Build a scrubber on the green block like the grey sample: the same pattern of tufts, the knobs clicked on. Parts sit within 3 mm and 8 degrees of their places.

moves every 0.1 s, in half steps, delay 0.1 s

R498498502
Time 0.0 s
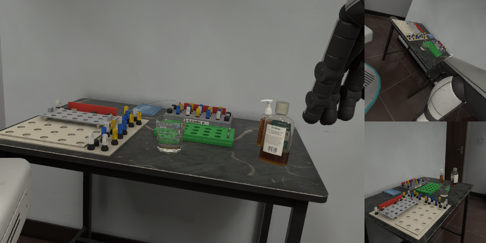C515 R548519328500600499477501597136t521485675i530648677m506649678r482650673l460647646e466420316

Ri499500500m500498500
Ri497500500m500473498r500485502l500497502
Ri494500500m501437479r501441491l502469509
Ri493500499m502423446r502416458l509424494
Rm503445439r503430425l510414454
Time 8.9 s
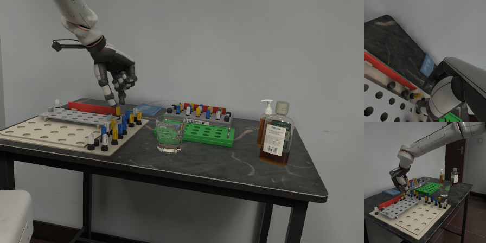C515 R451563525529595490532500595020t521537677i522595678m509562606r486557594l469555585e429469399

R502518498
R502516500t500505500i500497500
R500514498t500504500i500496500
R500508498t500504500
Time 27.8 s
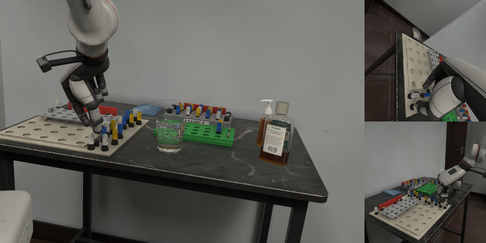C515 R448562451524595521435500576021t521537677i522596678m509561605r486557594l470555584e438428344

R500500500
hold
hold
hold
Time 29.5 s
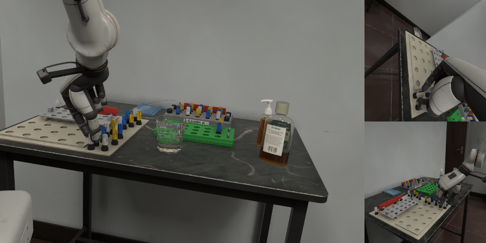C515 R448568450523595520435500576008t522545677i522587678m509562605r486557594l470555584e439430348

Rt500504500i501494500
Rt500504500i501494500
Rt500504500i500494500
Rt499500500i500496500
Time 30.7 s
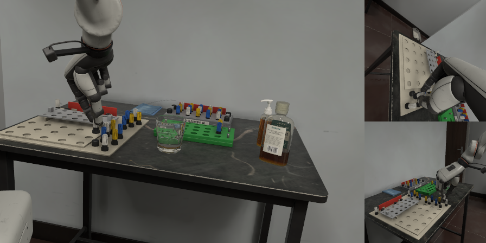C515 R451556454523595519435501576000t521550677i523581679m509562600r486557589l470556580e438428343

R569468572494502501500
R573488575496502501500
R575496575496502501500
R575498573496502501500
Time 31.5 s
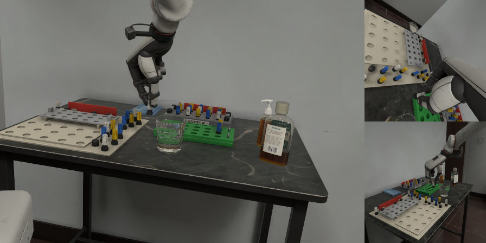C515 R484550483521597510437506578000t521550677i523580679m509562598r486558587l469556579e453441368

R602496518498502500500
R604496508498500500500
R605498502498500500500
R605502500498502500500
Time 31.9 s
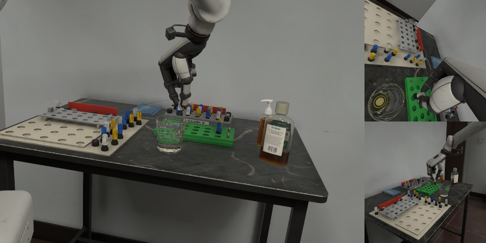C515 R506550486520598507438508578000t521550677i523580679m509562598r486558587l469556579e464450375

R603510498496502499500
R595520497496502499500
R573536498496502499500
R549544499
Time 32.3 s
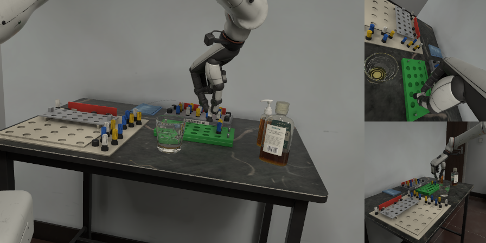C515 R529555486519598503439510578000t521549677i523580679m509562598r486558587l469556579e478467382

R524540499
R508526497
R498512498
hold
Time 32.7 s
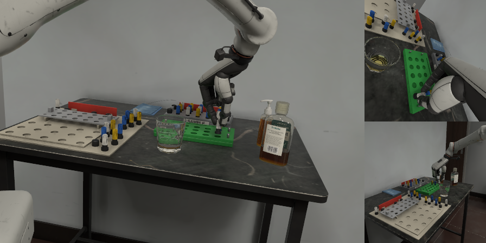C515 R532562486520598502439511578000t521549677i523580679m509562598r486558587l469556579e481471383

hold
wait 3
R498496498
R496494497
hold
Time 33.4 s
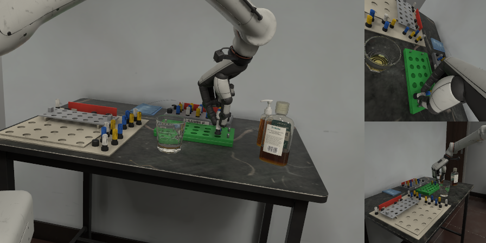C515 R532562486520598502439511578000t521549677i523580679m509562598r486558587l469556579e480471383

hold
hold
R500498498
R502500502
R501504504
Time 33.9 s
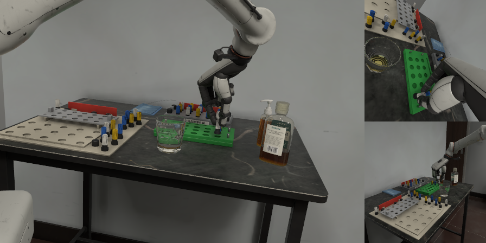C515 R532562486520598503439511578000t521549677i523580679m509562598r486558587l469556579e480470383

R499506506t502505499i501495499
R499506506
R501504506
R501504504
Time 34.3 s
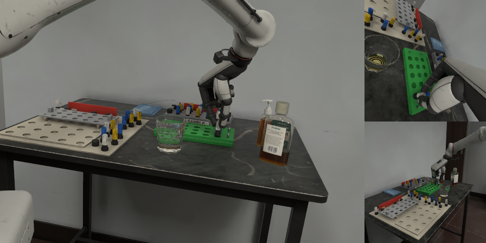C515 R532563488520598502439511578000t522549677i523580679m509562598r486558587l469556579e481473384

R500504502
R500504502
R500504500504500501500
R499504496508500499500
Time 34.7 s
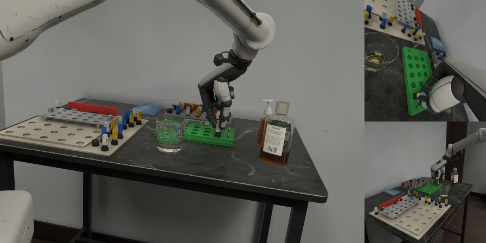C515 R533565489520598502439511578000t522549677i523580679m509562598r486558587l469556579e481475385

R497502490515500496500
R496502485521500495500
R496502483523500495500
R498502488517502496500
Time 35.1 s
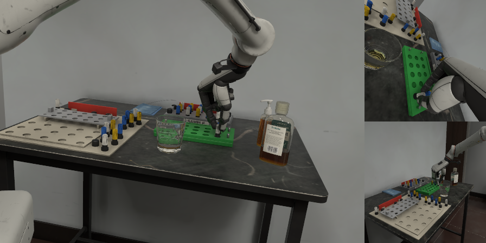C515 R532566488522596514439502579000t522549677i523580679m509562598r486558587l469556579e480466380

hold
hold
Rt500505498
hold
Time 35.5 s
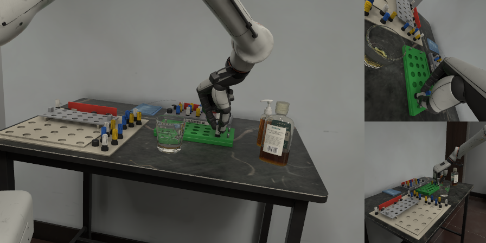C515 R532566487524595519440499580000t522549677i523580679m509562598r486558587l469556579e479464379

R498498498
hold
hold
hold
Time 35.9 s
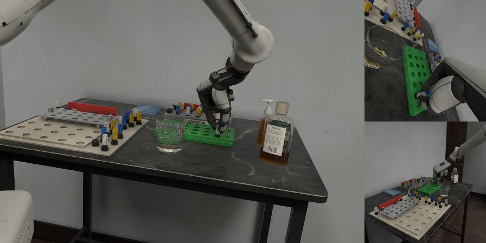C515 R532566487523595519440499580000t522549677i523580679m509562598r486558587l469556579e479464379

R500498498498500500500t500504499
Rt500502500i500498499
Rt500499500i500501500
hold
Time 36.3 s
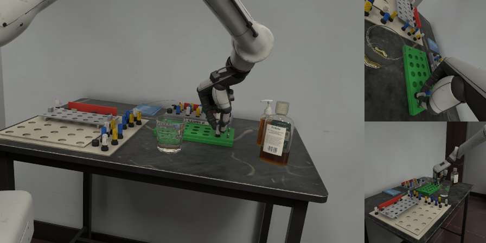C515 R532566487524595518440500580002t522548677i523581679m509562598r486558587l469556579e479464379

R498496498t500499500i500502500
Rt500498500i500502500
R498490500t500496500i499504500
R494476501t500491500i499511500m500500503r500500503l500500502
R486460502t500487500i499514499
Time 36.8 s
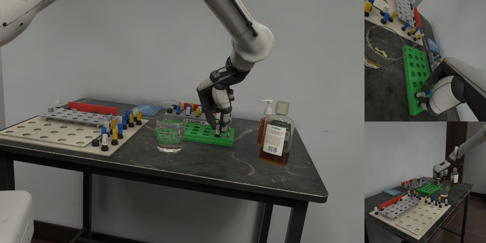C515 R532566487523596518440500580005t522546677i523583679m509562598r486558587l469556579e479464379

R462458509t500491500i499511499m500499505r500500503l501499503
R437464520t500497500m500500503r500500503l500500502
R416478527t500501500m500500503l500500502
R403490529500502500500t500502500r500499502l500500502
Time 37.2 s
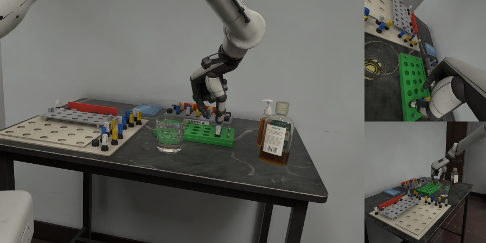C515 R522558491523595518440500580022t522535677i522596678m509562604r486558592l469556583e472457378

R399498531m500500502r500499502
R397498532
R397498532500500500500
R397496532500502500500l501500500
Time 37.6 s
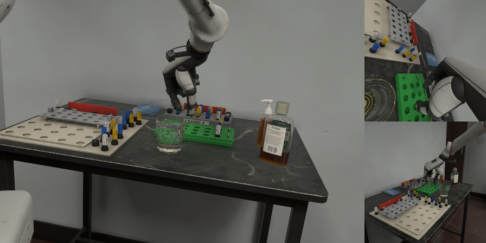C515 R504558497524595518440500580021t522537677i522597678m509561605r486557594l469556584e465454379

R399496531i500499500
R399496531
R399498533500500500500
R397500532500502500500
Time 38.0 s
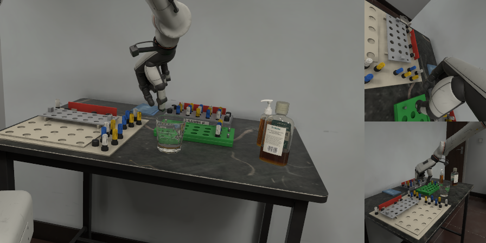C515 R482557504524595517441500581021t522537677i522597678m509562605r486557594l470556584e455452381

R399498531
R399496531
R399498533502502500500
R401500531
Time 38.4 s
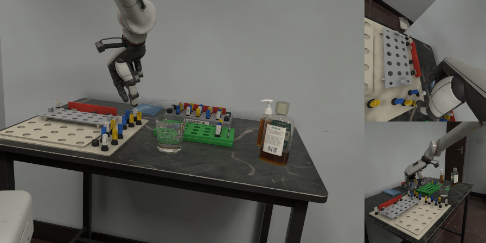C515 R460557512525595516442501582021t522537677i522596678m509562605r486557594l470556584e446452385

R397496532
R397496532
R399498533500500500500
R399498533500502500500
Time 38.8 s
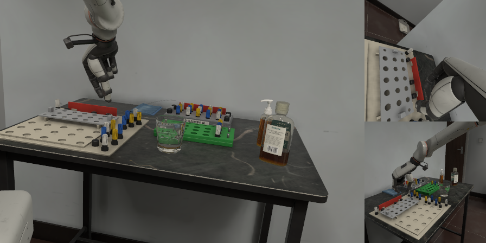C515 R438557519525595516443501582021t522537677i522596678m509562605r486557594l470556584e437455388

R401496533
R399498533
R399500531502500500500
R403500529502502500500
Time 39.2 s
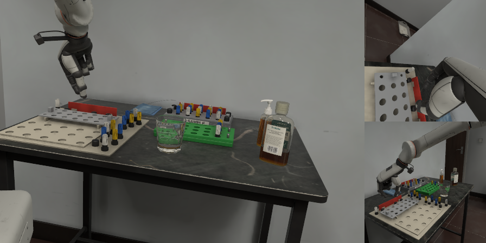C515 R413558527526595515444502583021t522537677i522596678m509562605r486557594l470556584e426463395

R416508525
R437518520
R464524511
R483520506
